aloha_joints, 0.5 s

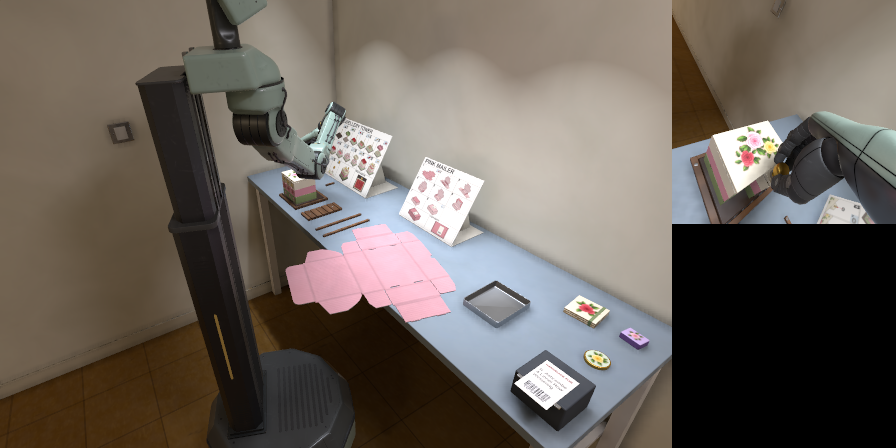R joints -65 48 66 38 -101 -65, 241 655 171, -3 0 -100, -79 62 2, 15, tips 19 38 149, 30 72 150, 8 73 150, -14 51 68. Torso joints 628. Base. Camera 137 -1033 824, 10 86 -50, 99 -15 -5
[-1.135, 0.831, 1.150, 0.667, -1.766, -1.129, 0.13, 0.019, 0.038, 0.149, 0.030, 0.072, 0.150, 0.008, 0.073, 0.150, -0.014, 0.051, 0.068, 0.628, 0.000, 0.000, 0.000]

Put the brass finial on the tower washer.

[-1.142, 0.835, 1.118, 0.664, -1.737, -1.161, 0.00, 0.019, 0.053, 0.144, 0.029, 0.065, 0.148, 0.008, 0.064, 0.147, -0.013, 0.051, 0.068, 0.628, 0.000, 0.000, 0.000]
